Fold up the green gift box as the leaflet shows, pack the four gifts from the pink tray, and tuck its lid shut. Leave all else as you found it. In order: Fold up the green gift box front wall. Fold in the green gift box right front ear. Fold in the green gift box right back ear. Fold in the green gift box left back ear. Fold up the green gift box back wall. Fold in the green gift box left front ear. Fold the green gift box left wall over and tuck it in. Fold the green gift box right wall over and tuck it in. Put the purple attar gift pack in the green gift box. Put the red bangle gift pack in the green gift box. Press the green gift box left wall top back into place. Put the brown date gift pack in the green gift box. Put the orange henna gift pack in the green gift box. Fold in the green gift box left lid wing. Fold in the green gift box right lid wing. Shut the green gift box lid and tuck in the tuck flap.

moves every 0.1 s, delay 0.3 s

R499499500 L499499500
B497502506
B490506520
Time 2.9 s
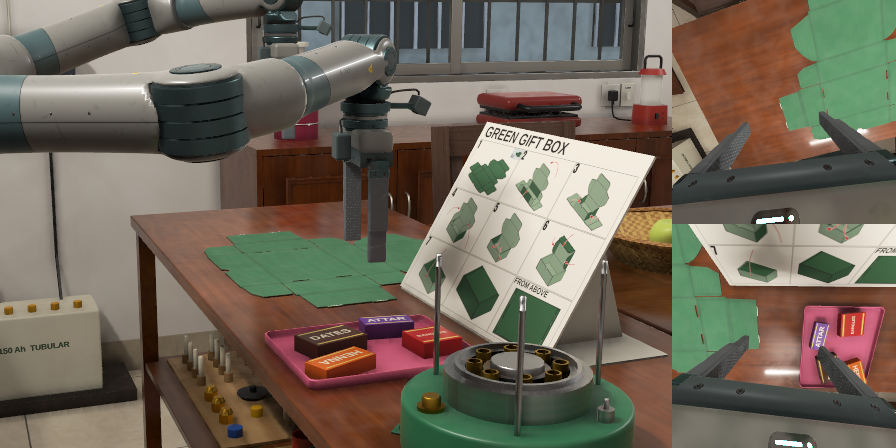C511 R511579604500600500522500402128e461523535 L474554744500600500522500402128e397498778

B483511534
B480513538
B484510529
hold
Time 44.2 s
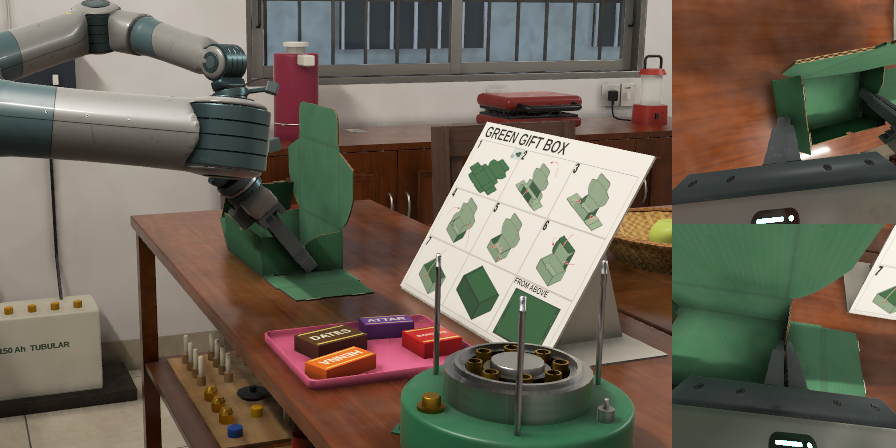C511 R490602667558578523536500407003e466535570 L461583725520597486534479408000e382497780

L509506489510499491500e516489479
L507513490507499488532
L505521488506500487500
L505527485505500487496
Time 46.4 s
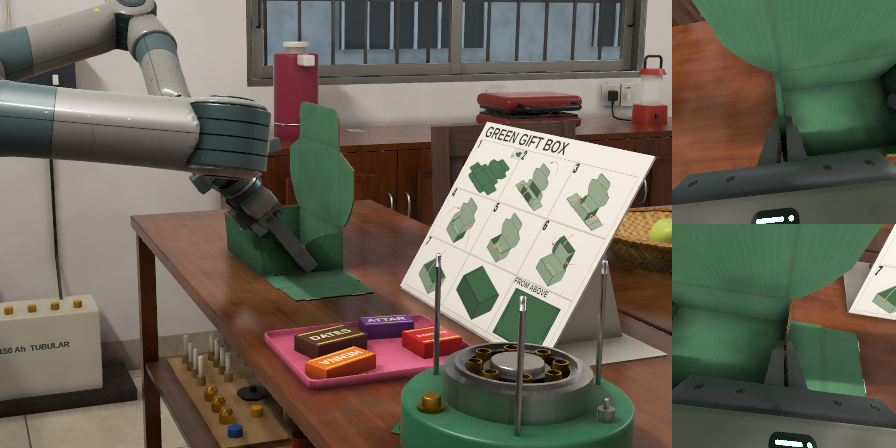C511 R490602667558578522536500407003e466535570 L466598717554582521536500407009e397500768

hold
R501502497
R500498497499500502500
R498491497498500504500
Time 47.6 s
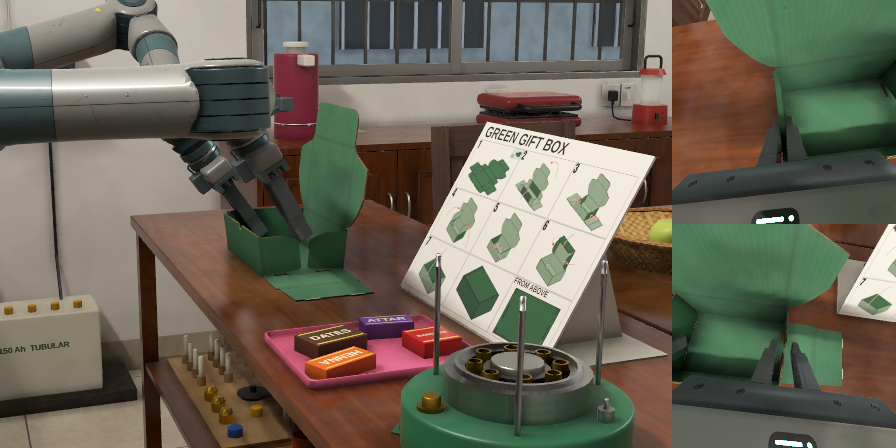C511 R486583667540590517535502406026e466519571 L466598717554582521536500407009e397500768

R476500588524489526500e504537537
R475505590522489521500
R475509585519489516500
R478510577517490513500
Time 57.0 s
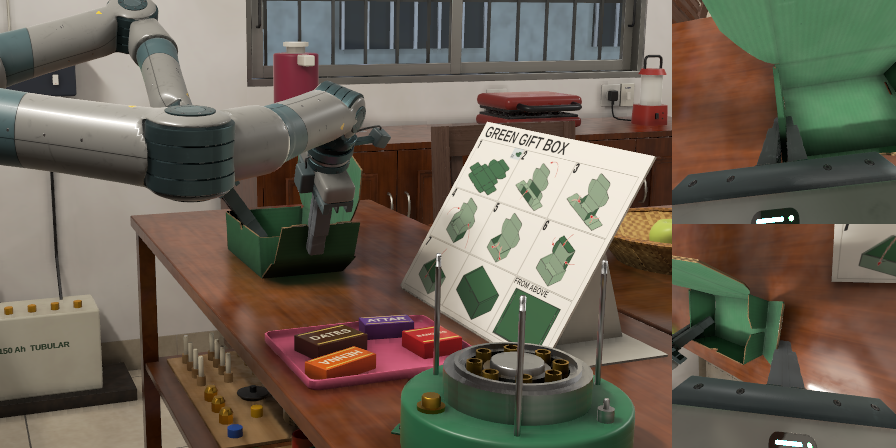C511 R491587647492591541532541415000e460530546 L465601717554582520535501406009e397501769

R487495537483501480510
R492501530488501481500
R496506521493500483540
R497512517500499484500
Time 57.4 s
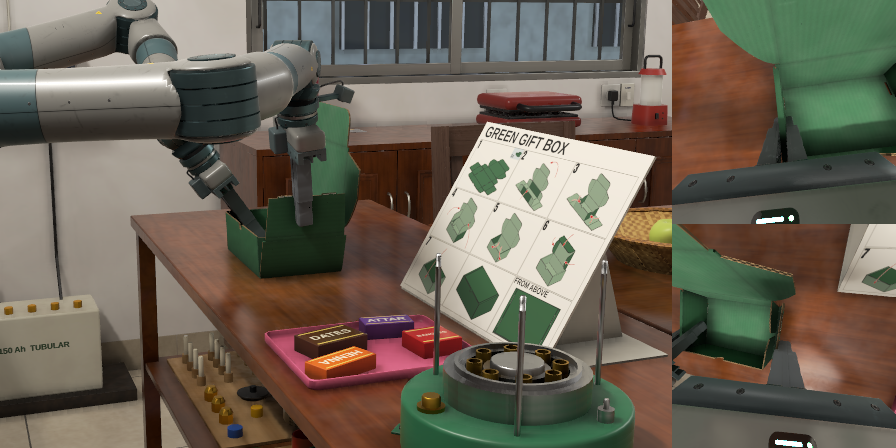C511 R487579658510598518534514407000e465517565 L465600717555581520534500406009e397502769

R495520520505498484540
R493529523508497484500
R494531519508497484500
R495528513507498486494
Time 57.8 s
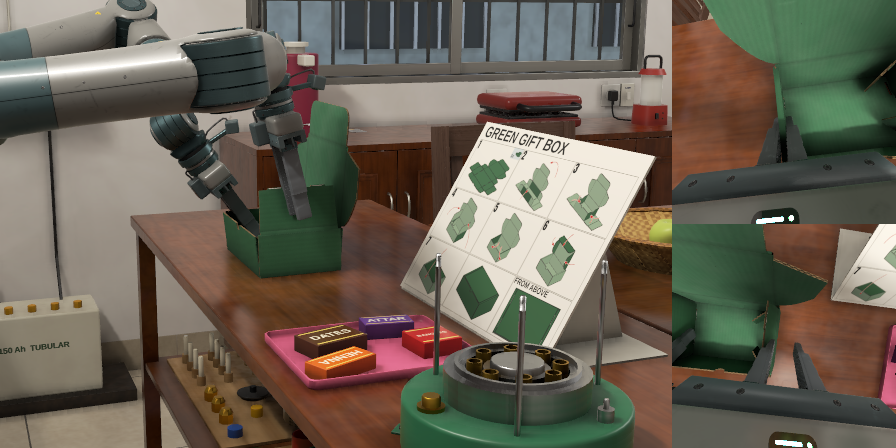C511 R485581664527596508533498406062e466514574 L465601717554582520534500406009e396502769

R496529508506499487487
R498530502505500488500e501520500
R500532498504500489492e501522497
R502526493503500491500
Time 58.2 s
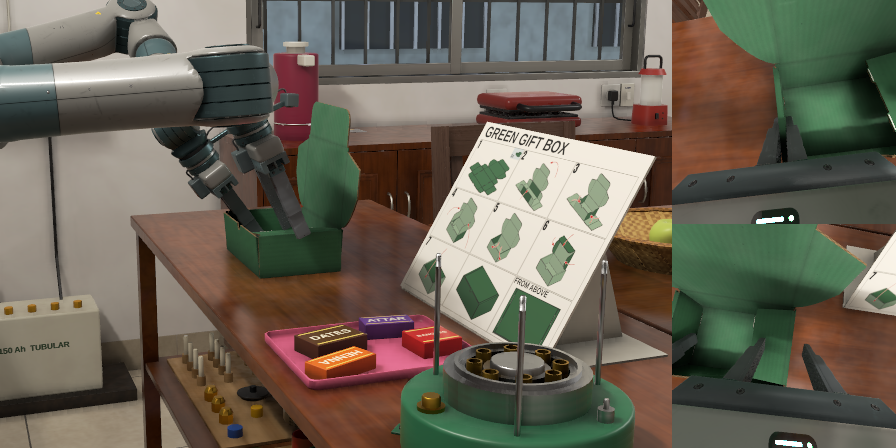C511 R484588670541590515535500406057e466521575 L465601717554582520534500406009e397502769

R503516489503500493465
R504508487
R502505490501499498476
hold
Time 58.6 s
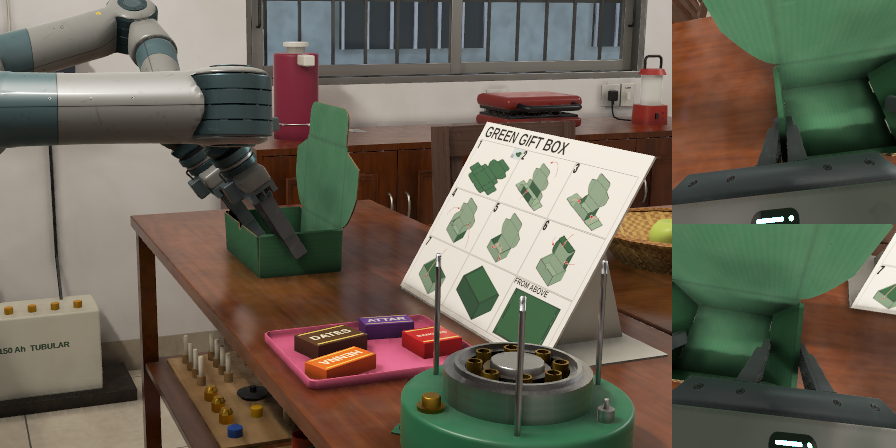C511 R484597669552583519535500406036e466526573 L465601717554582520535500406009e397501769

R502505491
hold
hold
hold
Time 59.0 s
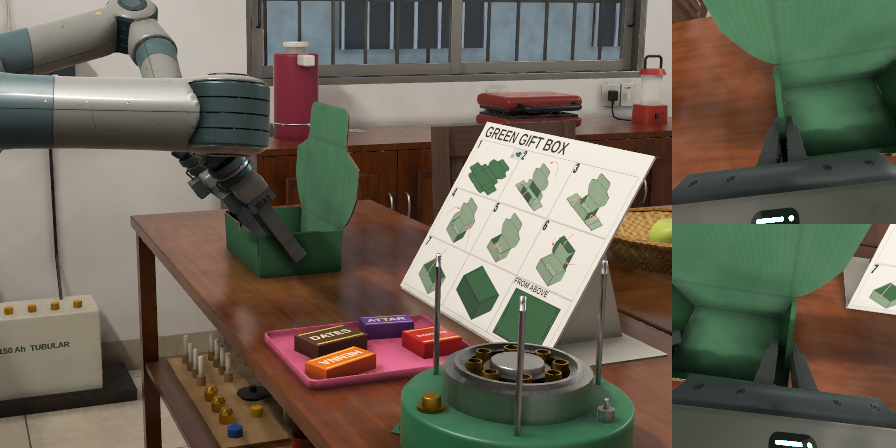C511 R484597667554581523535503406020e466528570 L465601717554582520534500406009e397502769

R502506494
hold
hold
hold
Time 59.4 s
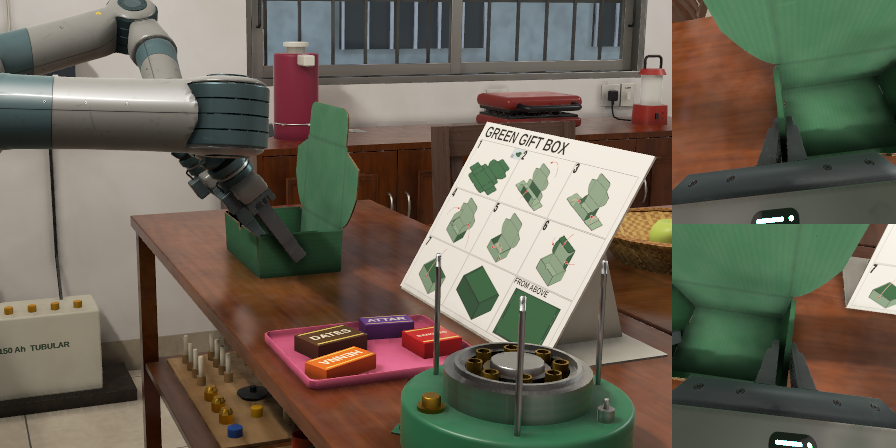C511 R484597666554581523535503406018e466528569 L465601717554582520534500406009e397502769

R502504494
R502502494
R502500494
R502499495 L500508501500499501500
hold
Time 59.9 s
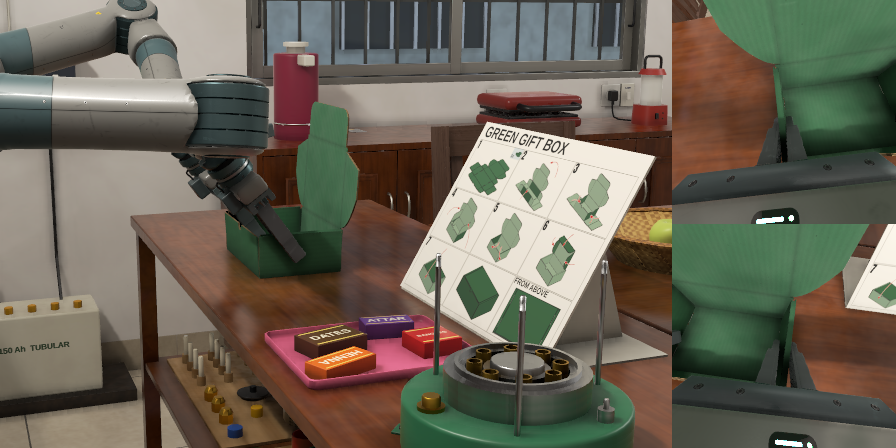C511 R484597666554581523535503406017e466528569 L465601717554582520534500406009e397502769

R501499498
hold
hold
R500502498 L500505501
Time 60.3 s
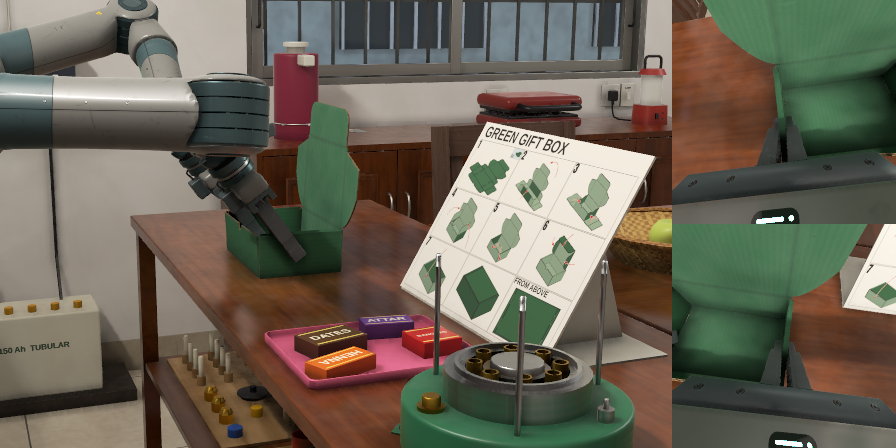C511 R485597665554581520534500406009e466527570 L465601716554582520534500406009e397502768

R500504498 L500502501500499501517
hold
R500505499
hold
L499497499
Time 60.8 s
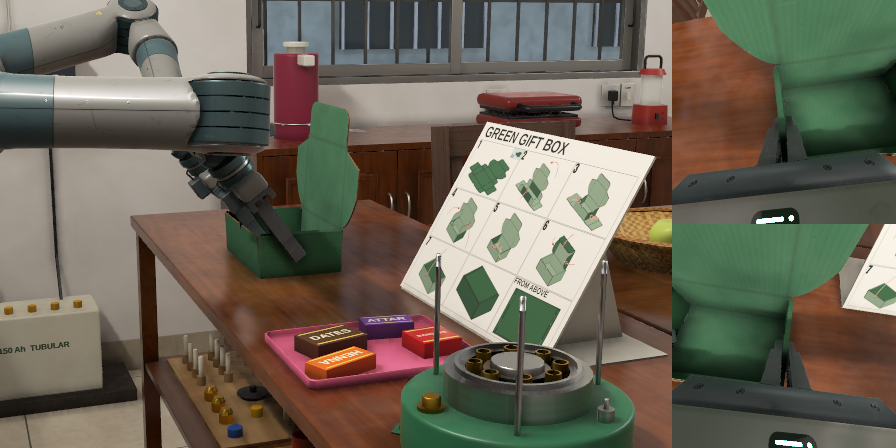C511 R485597665554581520535500406009e466527570 L465601717554582520535500406026e397502768

L499494500500500501500
L499487500499500503500
L499475500498500506500
L499462499497500509500e487466499
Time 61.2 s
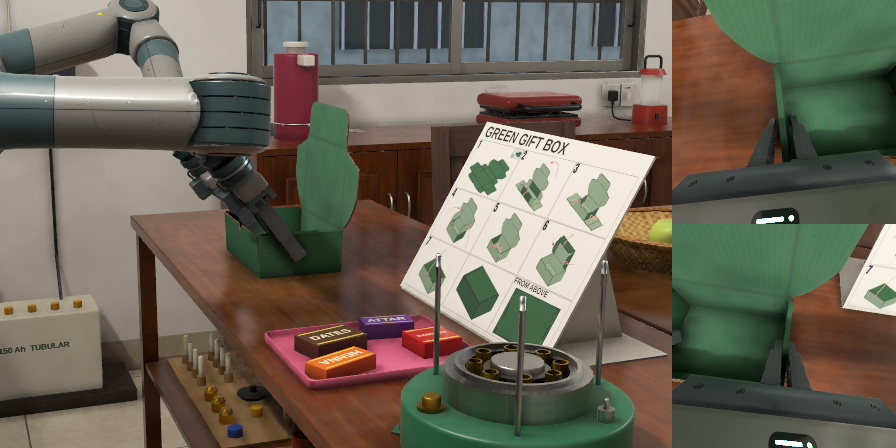C511 R485597665554581520535500406009e466527570 L465601717553582520535500406026e397501768

L499447498495501512500e482456497
L500438495492501514500
L509445477483504514500
L520460456473506512486
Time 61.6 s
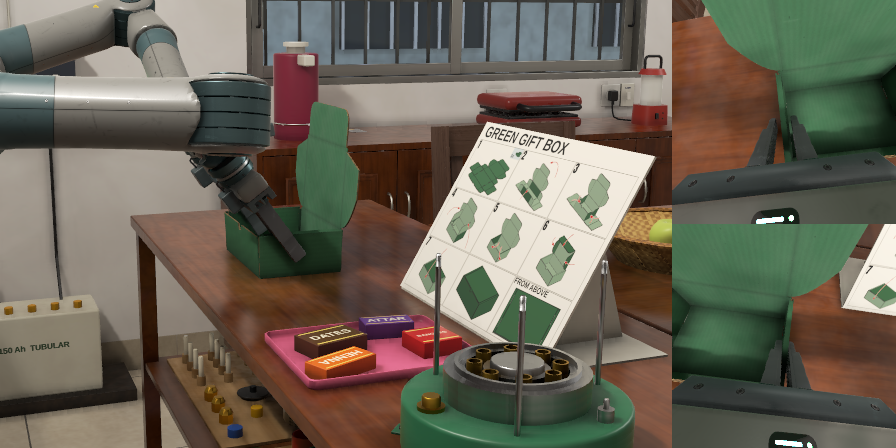C511 R485597665555581520535500406009e466527570 L465593717548586518535501406026e394492768

L532479436465509508500
L538493424462510505482e522547501
L540502419466511502500e531552491
L540507417471511501500e537553481
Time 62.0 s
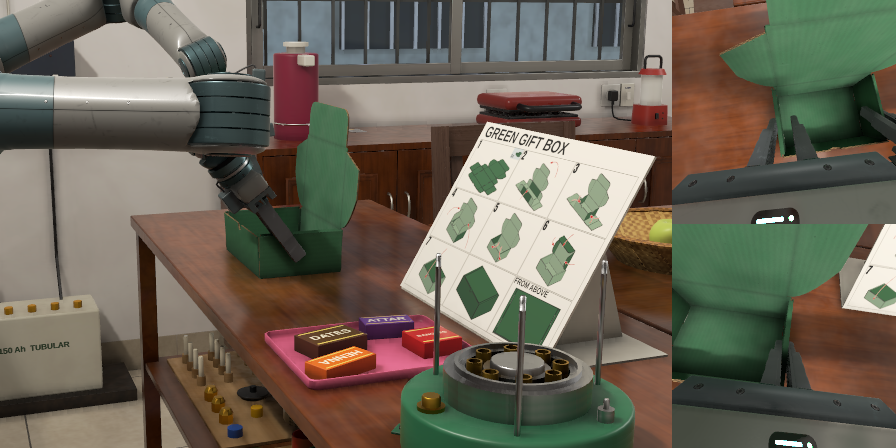C511 R485597665555581520535500406009e466527570 L468577709535594499532488406012e391489769

L536508422476511500500e538552475
L532510429480510499500e535550473
L523516447485507499500e526543478
L514522465490505499500
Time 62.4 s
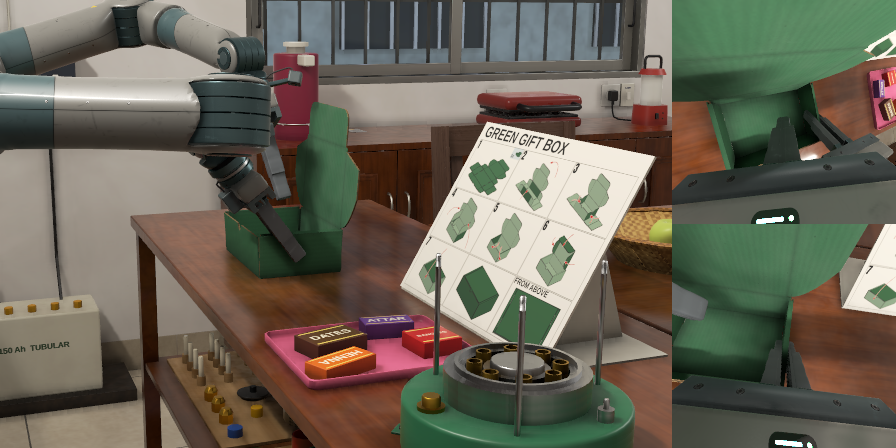C511 R485597665555581520535500406009e466527570 L481577684528588462522456413000e401504765

L507524481
L502522490
L501518496
L500514498
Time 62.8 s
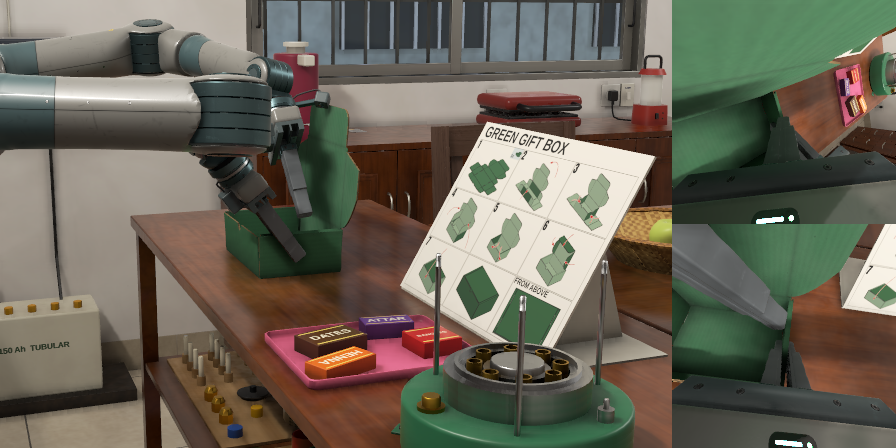C511 R485597665555581520535500406009e466527570 L488582668525581447515442420000e408516759

L500513499
R500505499499500501509
hold
hold
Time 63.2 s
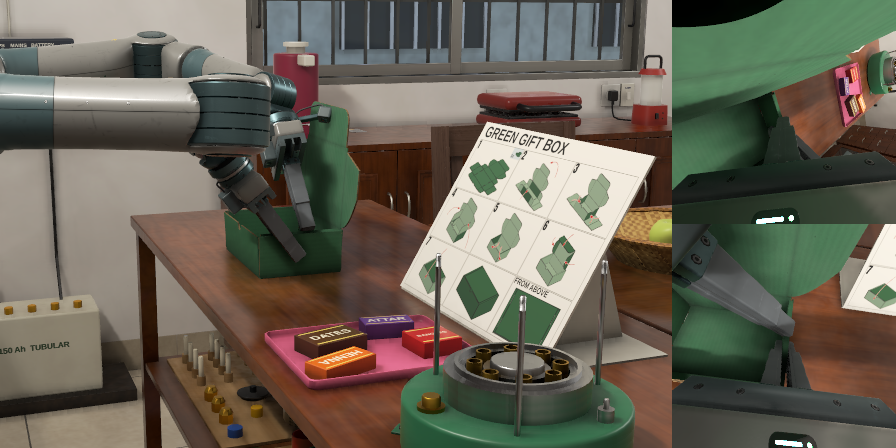C511 R485597665555581520535500406009e466527570 L489585666526579445514440421000e409519759

hold
hold
hold
L500511498
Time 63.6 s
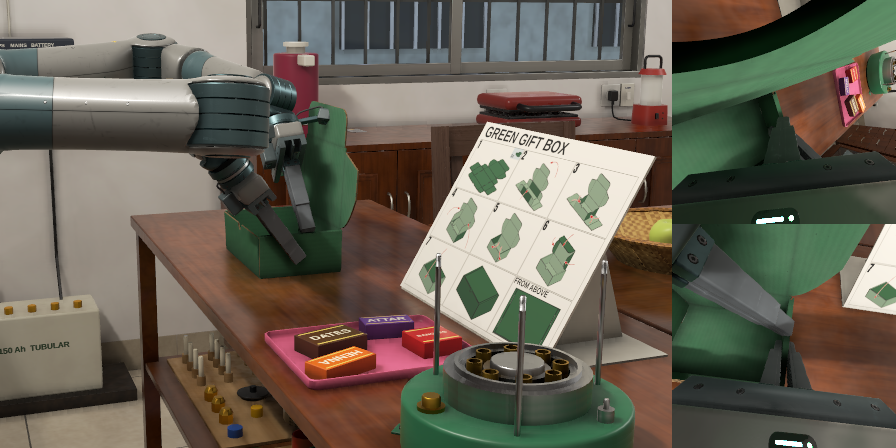C511 R485598665554582520535500406010e466528570 L489586666525579444514440421000e409520759

R500501500499500500516 L500513498
L500514498
R501500500 L499515499
R501499500500500500500
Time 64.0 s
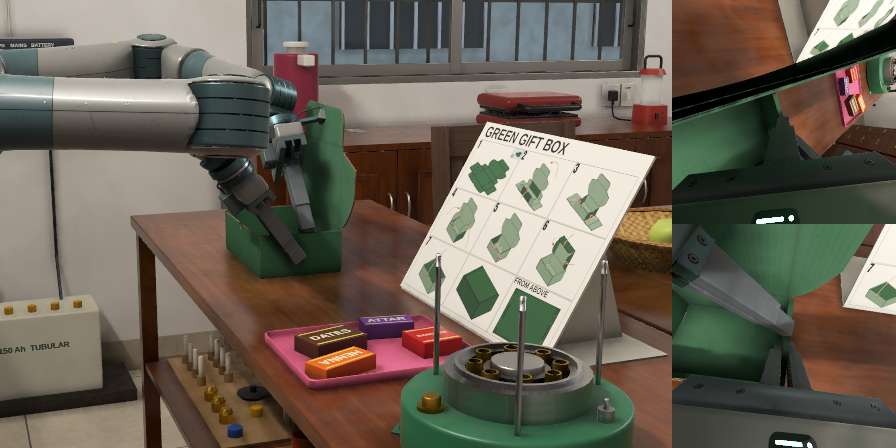C511 R485598665554582520535500406023e466528570 L489586666525579444514440421000e409520759

hold
hold
hold
hold
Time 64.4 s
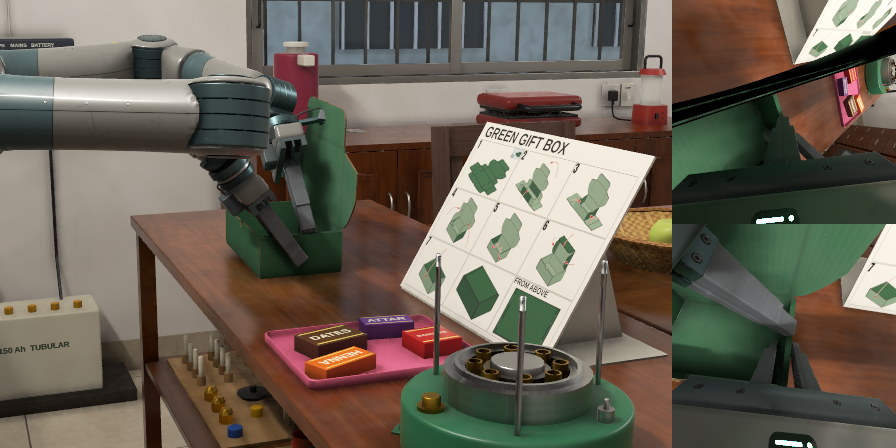C511 R485598665554582520535500406026e466528570 L489586666526578443514439422000e409520759

hold
hold
R501500500
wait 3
L499511501
L498507501
L498499501
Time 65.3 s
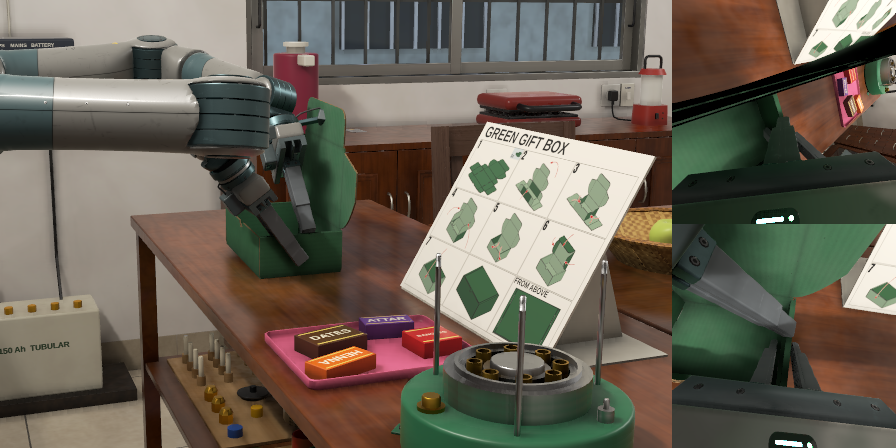C511 R485598665554582520535500406026e466528570 L489586666526578443514439422000e409520759

L499491501
L499486500
L498484500
L497488500
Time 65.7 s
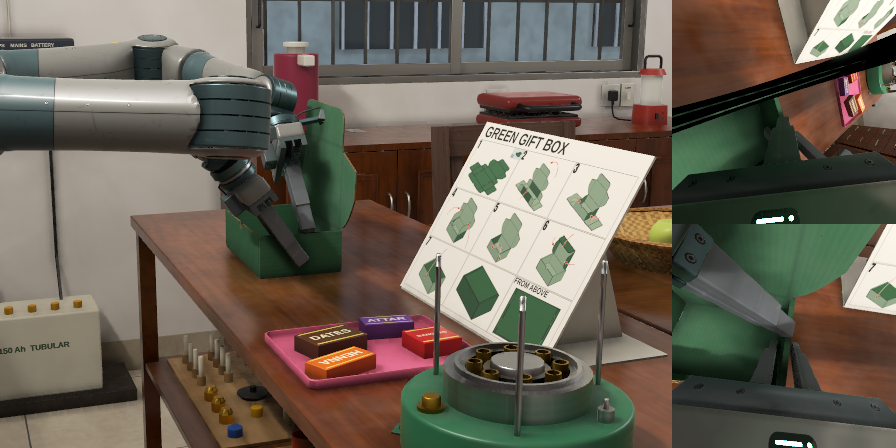C511 R486598665554582520535500406026e466528570 L489586666525579444514440421000e409520759

hold
hold
hold
hold
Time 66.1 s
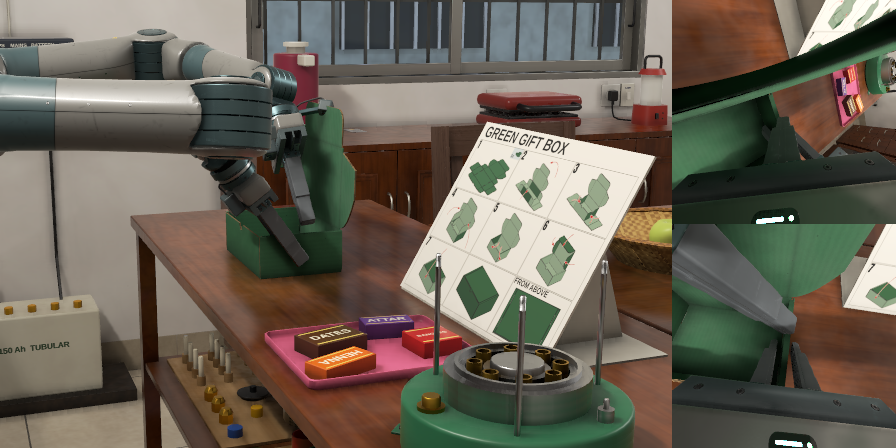C511 R485598665554582520535500406026e466528570 L489582666525580445514441420000e408517759

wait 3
L499500501
hold
hold
L496498506501499500500e498495502
L493496513503498500500
L486493527507496500500
L479490540511494500500
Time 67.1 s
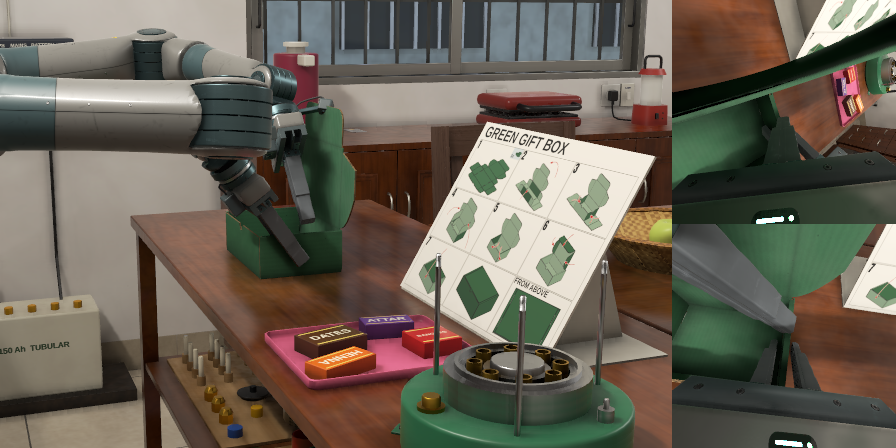C511 R486598665554582520535500406026e466528570 L489582667525580445514441420000e408516759

R498494500499500501500 L471486558516491500500e471458523
R498487499499500503500 L464484572519490500500e463454527
R497473499498500507500 L460482583519491503500e457459531
R496460497496501510500 L458482589516493506510e455471533
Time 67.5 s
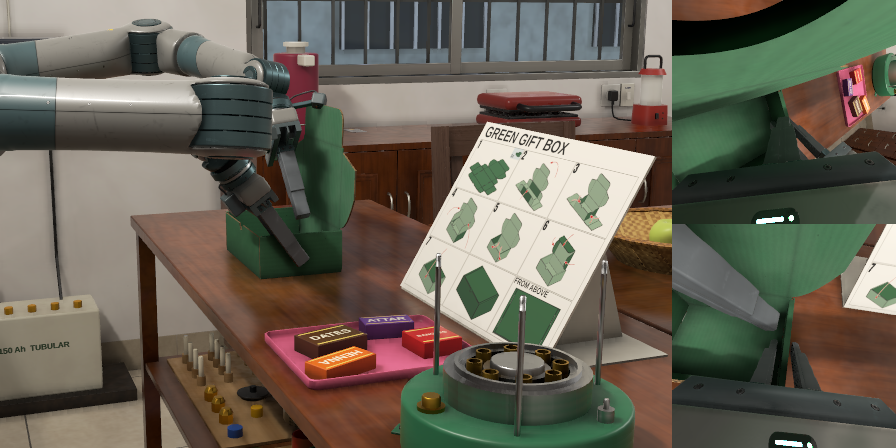C511 R486598665554582520535500406026e466527570 L485580676528584453518448417000e402507764

R497446493495501514500 L458483592512496510509e455484534
R499440484494502516500 L458485593509499512511e456493533
R510453463495504515500 L459485592507500514500e457498531
R521473440497506511505 L460486589505500514515e462500526
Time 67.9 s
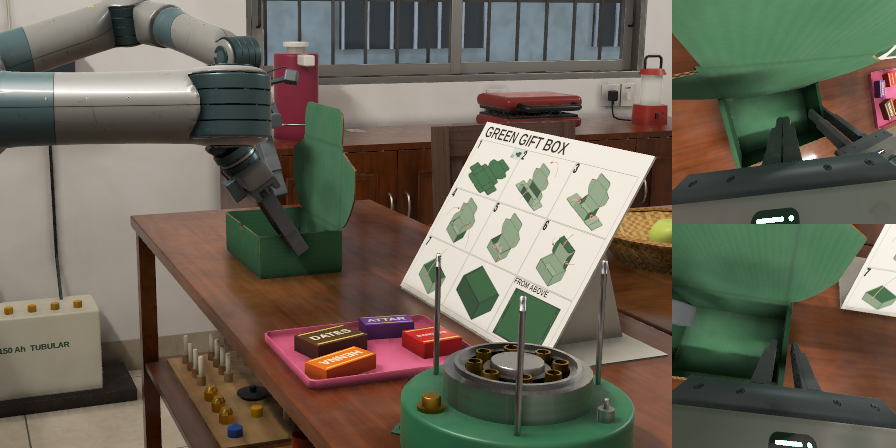C511 R485590664548586517535500406026e466519570 L473575701529592473527465410010e388496775

R531493422498507507500 L463487579505500513500
R536502414499508505508e481506432 L469489567504501512510
R537506412499509504500e478509433 L476491549503501509500
R538507412499509504505e476509438 L484493535502501506500
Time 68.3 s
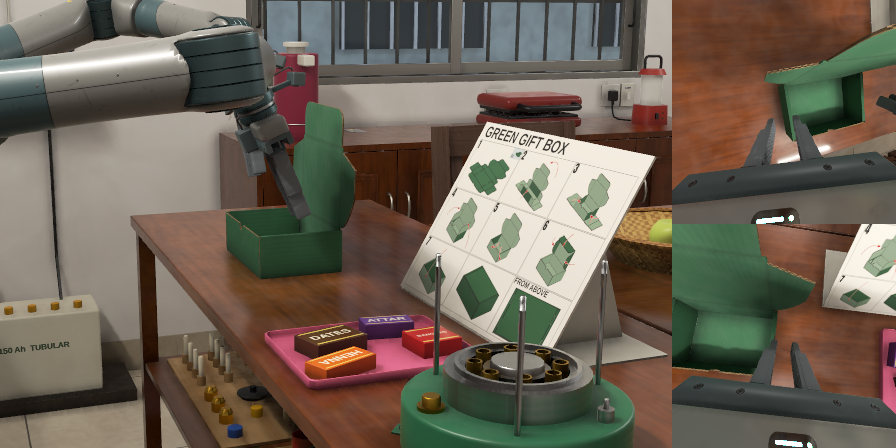C511 R489576652535593511530500405031e462512557 L461570731516597480532476409033e374495785

R537507412499509504500e475509444 L490496520
R537507412499509504504 L495498509501500502500
R537507412499509503500
R535508415499509503505 L499499500
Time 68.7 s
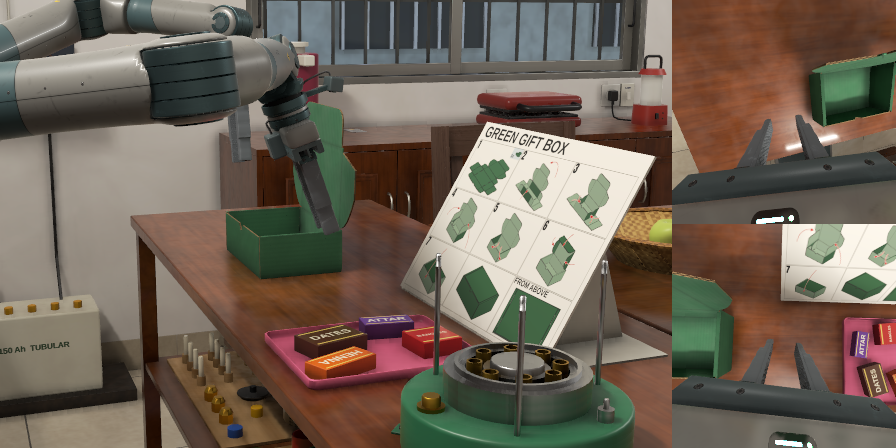C511 R502579621530595507520501402040e455515536 L453567748507598483534481408043e368495788

R531510426498507502500
R525512440498506502500e488506482
R516515462
R508515480
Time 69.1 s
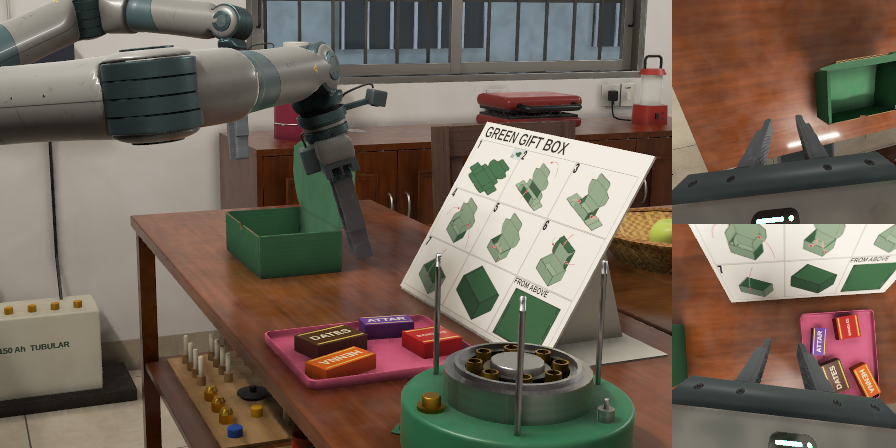C511 R513581597527596504512501401049e447518522 L453567748506598483534482408043e368495788

R502511493500501500500
hold
hold
hold
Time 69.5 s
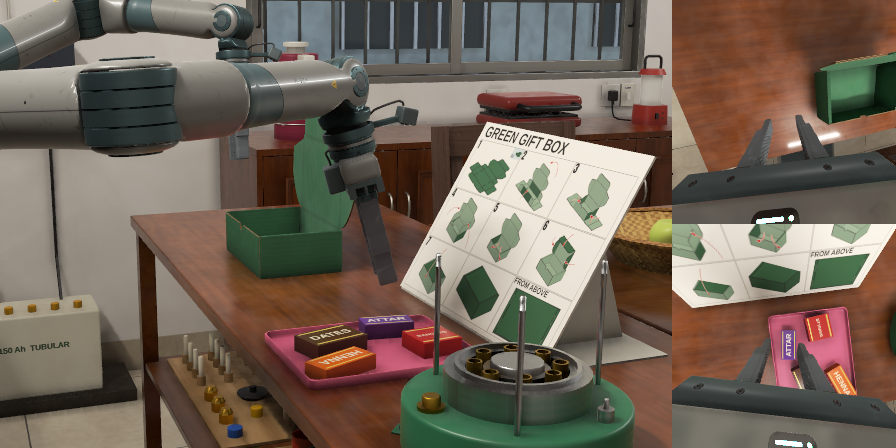C511 R518586585526597502508500400049e445520519 L453567748506598483534483408043e368496788

hold
hold
hold
R498498501
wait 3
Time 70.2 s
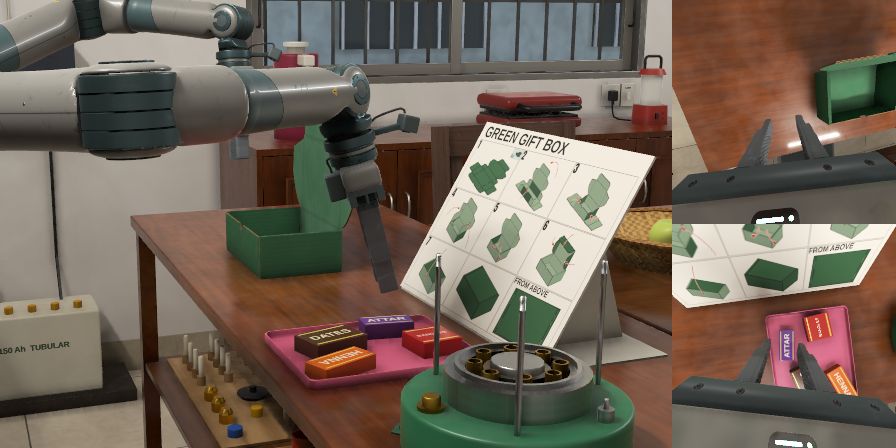C511 R518587585526597502507500400049e445520519 L453567748506598483534482408043e368496788

R499503499500499500500
R500508497500497500500
R500518494500493500500
R501526492500491499500
R500531492499492499500
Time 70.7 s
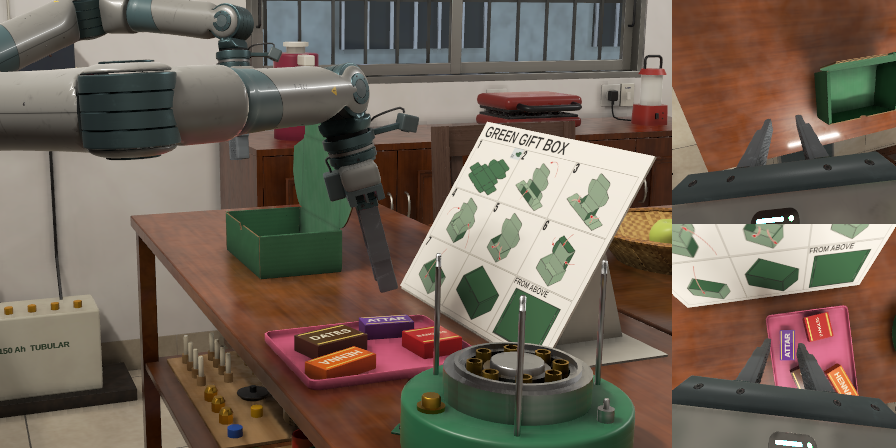C511 R518587585526597502508500400049e444521518 L453567748506598483534482408043e368496788

R500531495500494499500
R499526498500497500500
R499520499
R499512500
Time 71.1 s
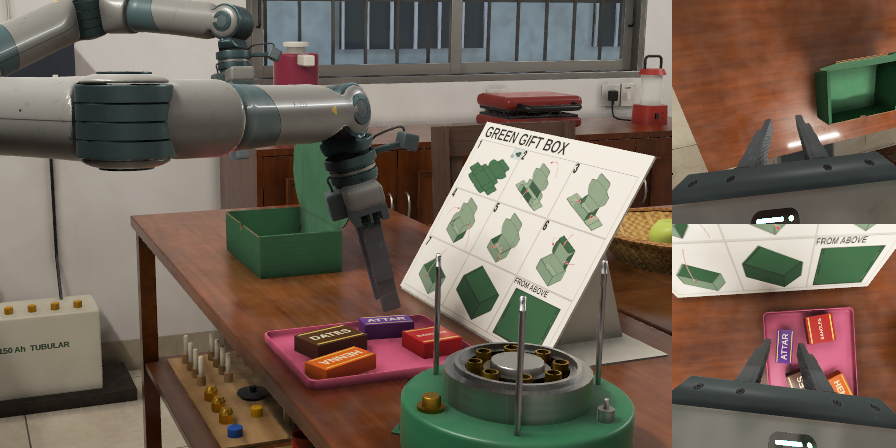C511 R518595582526597504516500401049e443525517 L453567748506598483534482408043e368496788

hold
hold
hold
R499499500500500500482
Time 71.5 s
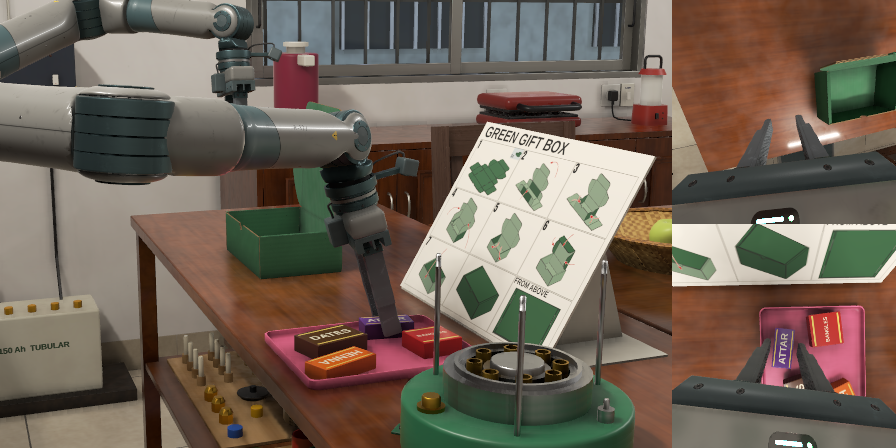C511 R518602582526597505518500402049e443527517 L453567748506598483534482408043e368496788

hold
hold
hold
R499499500500500500495
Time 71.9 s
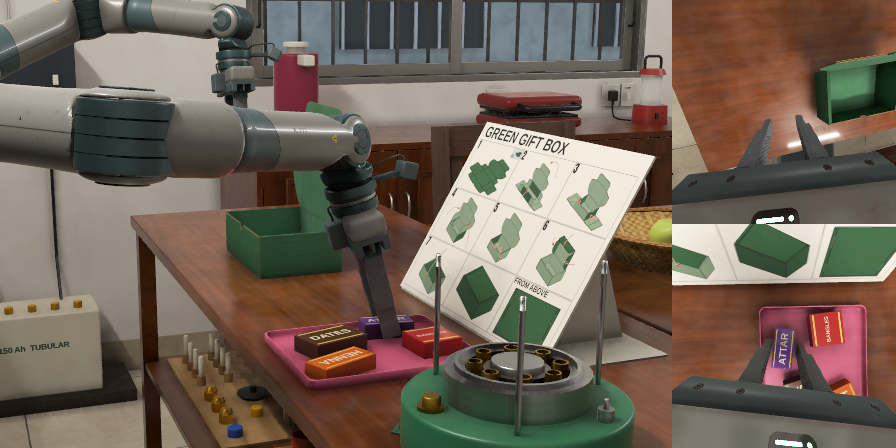C511 R518602582526597505518500402035e443527517 L453567748506598483534482408043e368496788

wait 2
R499493500
R499484500
R499469501e502487503
R496456505e501483502
R488450521500498500500e506479509
R477453539500496500500e510479515
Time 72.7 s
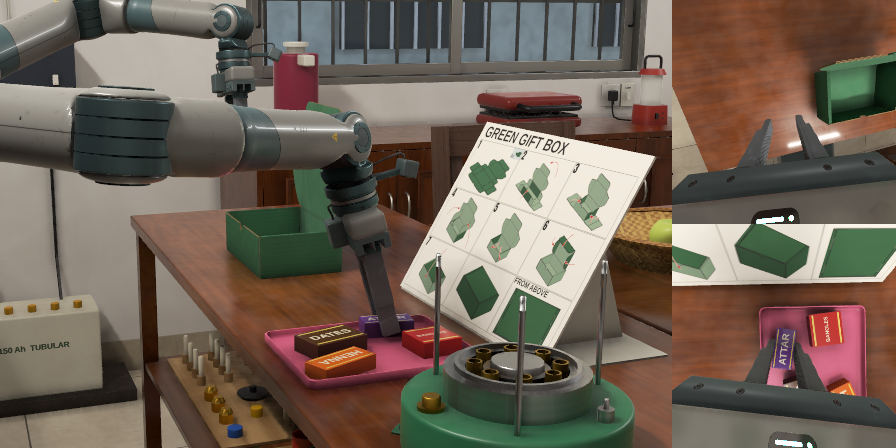C511 R518600582525597505518500402035e443526516 L453567748506598483534483408043e368496788

R467463559499494500500
R460473572499492500500
R456480579500492500500
R454484582500492500500e526486545
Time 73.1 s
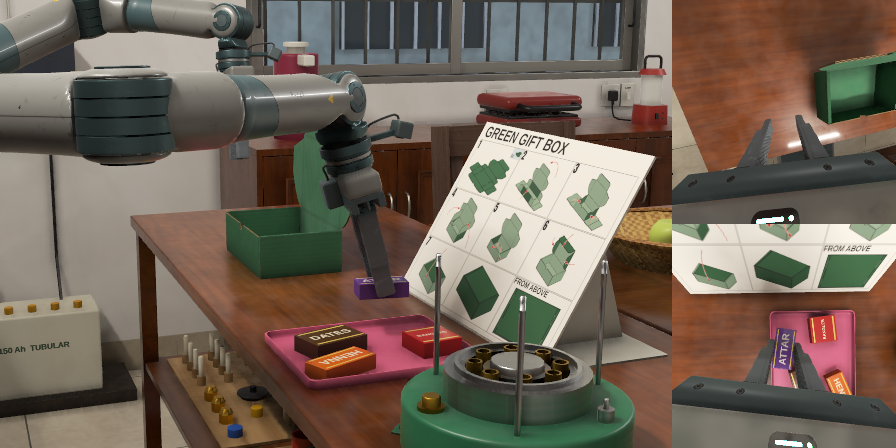C511 R514586589526597505520500402035e445519520 L453567748506598484534483408043e368495788

R455486583501492500500
R457488583501493500500
R460491584501495501500
R464494584500496501500e526491573
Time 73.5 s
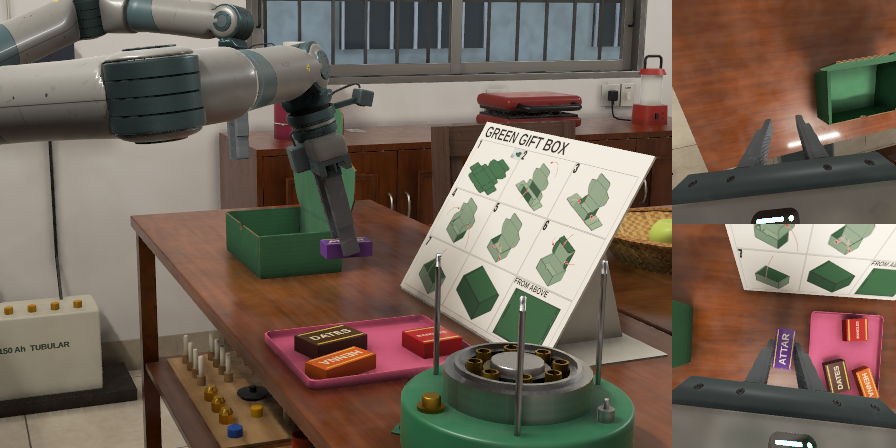C511 R500579618525596507530499405035e453515533 L453567748506598483534483408043e368495788

R467497584e523492579
R469499584e518491580
R470501584
R472505581
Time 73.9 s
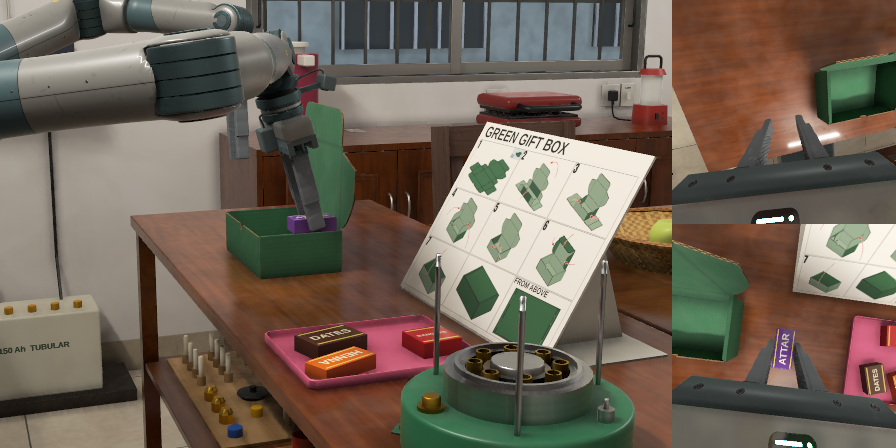C511 R489577641524597508534499406035e462511555 L453567748506598483534483408043e368495788

R478518565
R484534546
R491547524
R496552510e503530514
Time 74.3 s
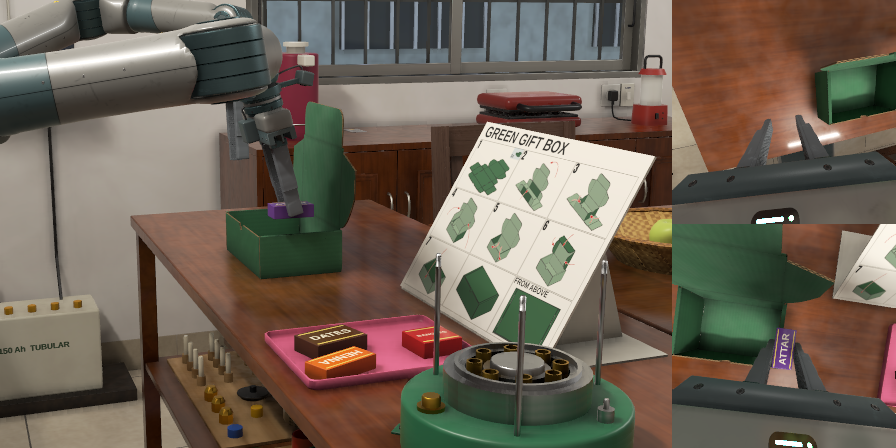C511 R480578668524597508535499406035e465510580 L453567748506598483534482408043e368495788

R499548502
R499540500
R499529499
R499520499
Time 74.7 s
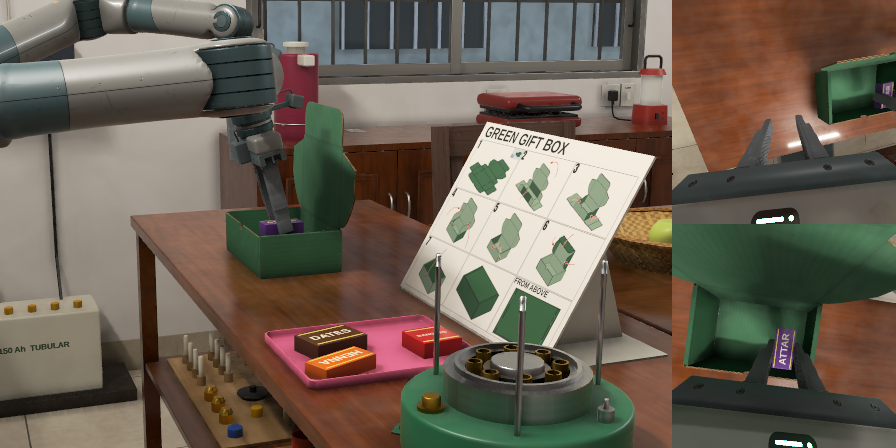C511 R478592677524597508535499406035e466519587 L453568748506598483534482408043e368496788

hold
R499505499501500500510
R499501499501500500506
hold
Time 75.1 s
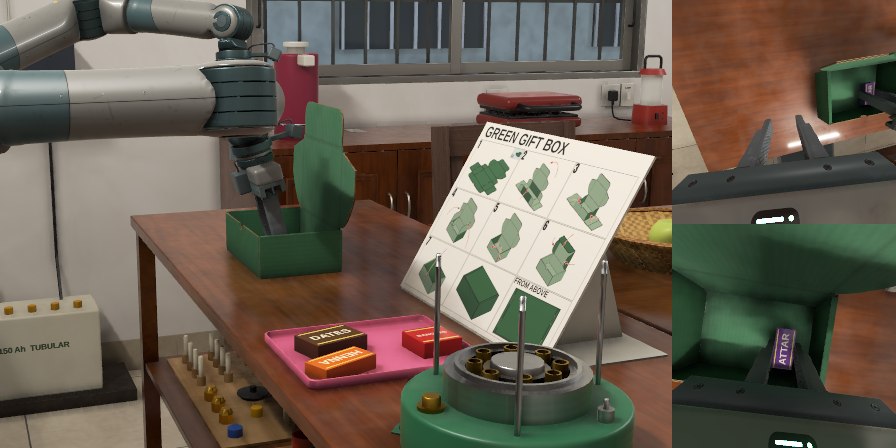C511 R478602677524597508535499406035e467524587 L453567749506598483534482408043e368496788

hold
hold
hold
hold
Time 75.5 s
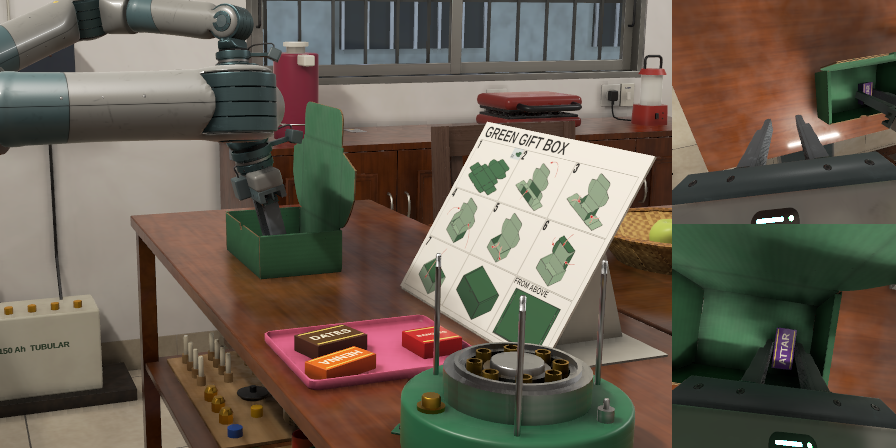C511 R477603677524597509535500406041e467525587 L453567749506598483534482408043e368496788

hold
R500499498
hold
hold
R499499498
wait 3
R500492499
R500484499
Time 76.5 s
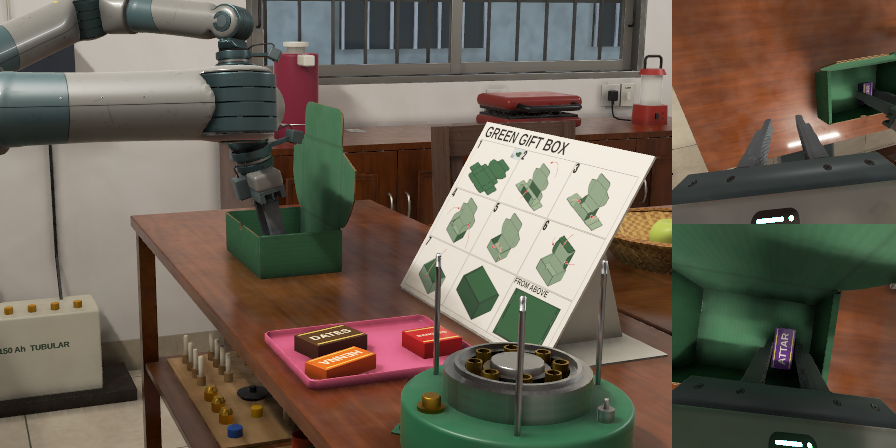C511 R477603676524597509535500406041e467525586 L453567748506598483534482408043e368496788

R499471499
R499459499
R500443496e497465498
R503434488e496461489
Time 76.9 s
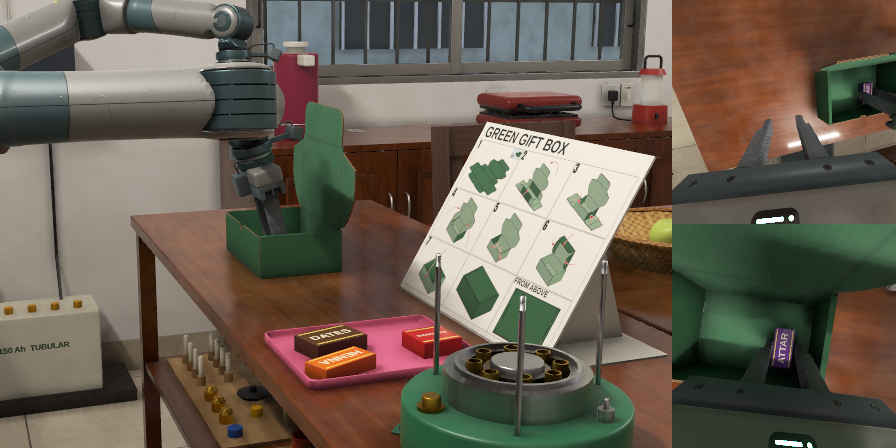C511 R478599676524597509535500406041e467523586 L453568748506598483534482408043e368496788

R510442464e495467466
R518461438500500500513
R525479417
R529489408500500500514
